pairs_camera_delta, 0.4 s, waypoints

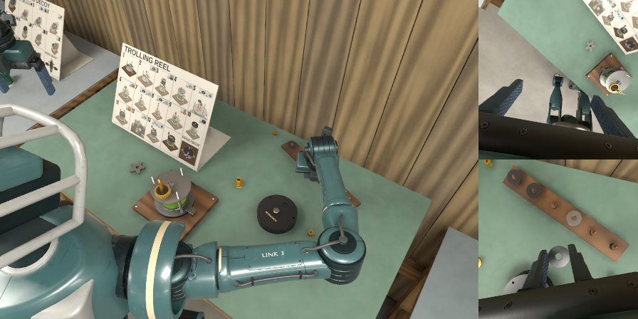R 220 45 1118, 9 35 93, 99 9 -12, 32. L -517 -174 918, 3 65 76, 99 6 -10, 110. Base. Camera 990, -3 -64 -77

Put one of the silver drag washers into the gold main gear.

R: position x=-144 y=-12 z=-44 rotation rx=+0.2 ry=+3.7 rz=+4.9 grip=-10 | L: position x=+0 y=+0 z=+0 | base forward=+0 left=+0 turn_left=+0.0
